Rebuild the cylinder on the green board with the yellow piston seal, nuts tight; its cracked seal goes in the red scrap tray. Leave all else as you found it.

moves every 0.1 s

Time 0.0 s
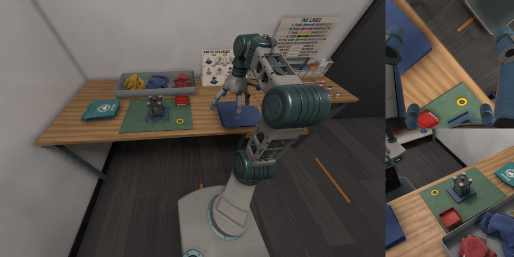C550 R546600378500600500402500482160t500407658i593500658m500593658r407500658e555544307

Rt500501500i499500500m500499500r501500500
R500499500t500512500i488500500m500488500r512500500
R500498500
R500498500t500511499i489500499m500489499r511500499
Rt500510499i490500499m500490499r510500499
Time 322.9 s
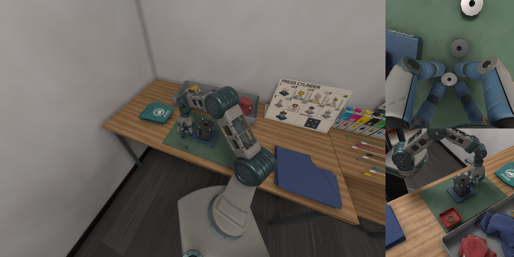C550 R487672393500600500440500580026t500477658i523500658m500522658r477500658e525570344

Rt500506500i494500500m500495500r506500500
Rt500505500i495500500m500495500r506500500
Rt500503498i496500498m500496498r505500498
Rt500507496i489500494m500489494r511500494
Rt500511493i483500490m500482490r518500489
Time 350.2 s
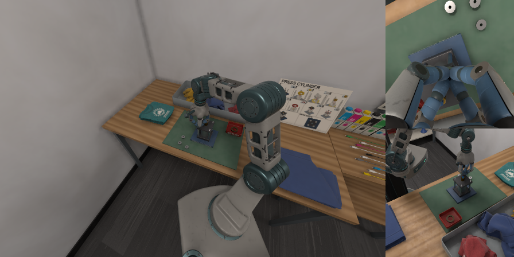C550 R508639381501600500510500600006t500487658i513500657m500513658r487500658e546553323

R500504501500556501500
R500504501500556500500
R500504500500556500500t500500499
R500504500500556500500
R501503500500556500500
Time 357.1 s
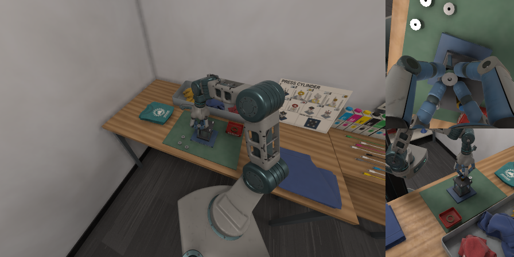C550 R508642380500600500575500567026t500478656i523500657m500523657r478500657e546553323

Rt500498501
Rt500498501r497500500
Rt500498501m500502500r498500500
Ri501500500
hold
Rt500499500
Rm500501501
hold
R501500500
R501501500
hold
Rm500502501
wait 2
R500497499500487500500
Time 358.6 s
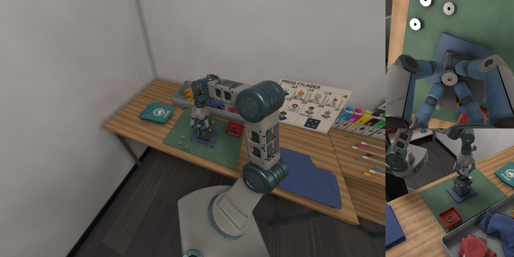C550 R508642381500600500575500567031t500475657i525500657m500524657r475500657e546553324

R500492499500475500500
R500483500500470500500m500501500
R498476501500470500500m500500499
R490472501500469500500
R478472501499469500500
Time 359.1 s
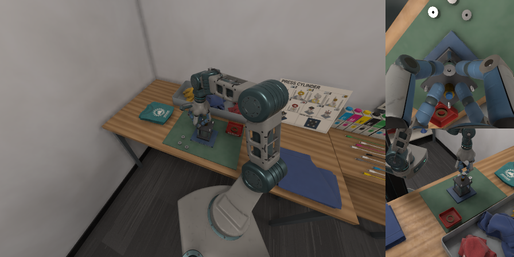C550 R507632380500600501531499595032t500475657i525500657m500526657r475500657e546551322

R463487502499470500500e481507511
R455507502500470500500
R459527501500470500500
R468539501500470500500
R479545501500470500500
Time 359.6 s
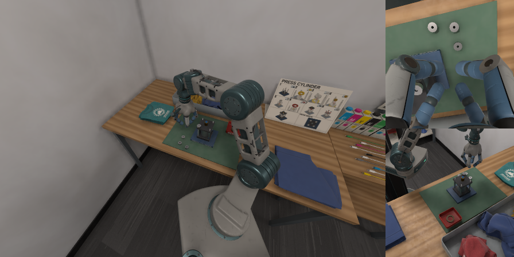C550 R487638381500600500476500597032t500475657i525500657m500526657r475500657e534556329

R485544501501469500500
R489536500501469500500
R493526500500472501500
R497514500500483501500
R500505500
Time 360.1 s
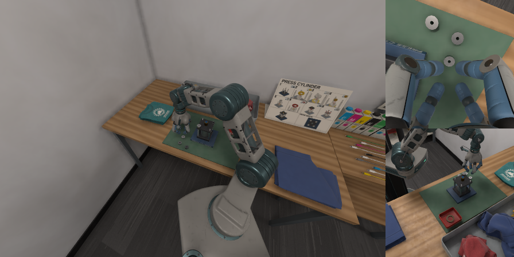C550 R482654381500600500433500574032t500475657i525500657m500526657r475500657e528561333

R500501500501499500500
hold
hold
R500512500
R501525501e496512506
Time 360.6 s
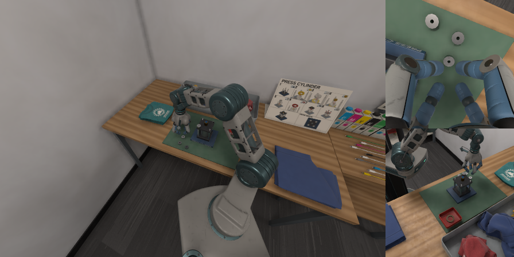C550 R482657382500600501432500573032t500475657i525500657m500526657r475500657e527562334

R501532501e495515507
R501531500
R500523499
R500515500
R500509500
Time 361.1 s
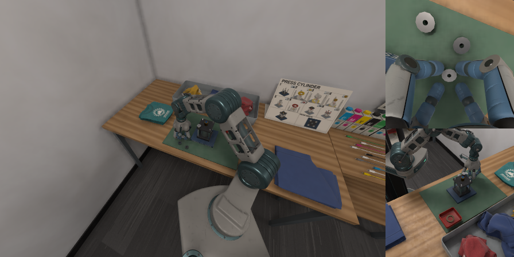C550 R482670382500600500432500573032t500475657i525500657m500526657r475500657e525568337

R500507500
R500504500
hold
hold
hold
Rt500504500i496500500m500496500r504500500
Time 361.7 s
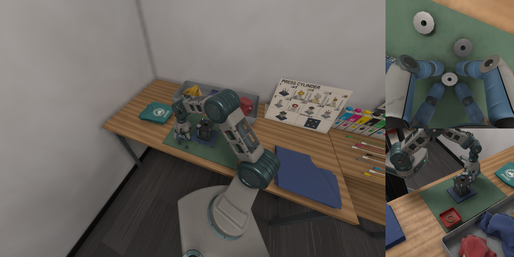C550 R482672382500600501432500573032t500475657i525500657m500526657r475500657e524568337

hold
Rt500504500i496500500
Rt500504500i496500500m500496500r504500500
Rt500504500i496500500m500496500r504500500
Rt500502500i495500500m500496500r504500500
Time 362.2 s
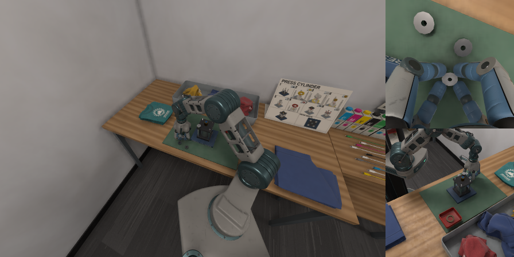C550 R482672382500600501432500573022t500480658i520500658m500521657r479500657e524568337

Rt500502499i496500499m500497499r503500499
Rt500507497i490500495m500490495r510500495
Rt500511494i484500490m500484491r516500491
Rt500512494i482500490m500483491r517500491
R500499500i483500491
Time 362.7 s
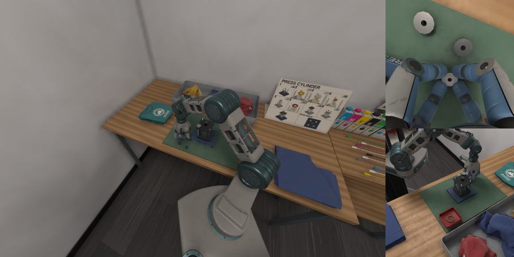C550 R482672382500600500432500573018t500482657i518500657m500519657r481500657e524568337

R500494500t500510495
R500488500499500500500
R500478500
R500468500500499500500
R502457501500493500500
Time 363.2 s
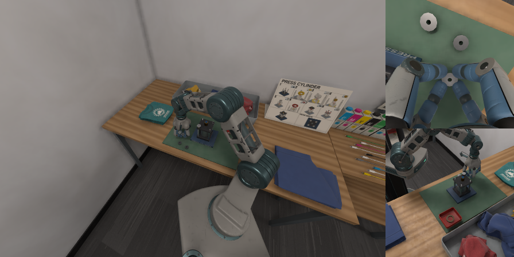C550 R482663381500600500432500573018t500482657i518500657m500519657r481500657e526564335

R506451501500484500500
R510448502500472500500
R515449502500463499500
R521452503500460499500
R528459505499459499500e520493491
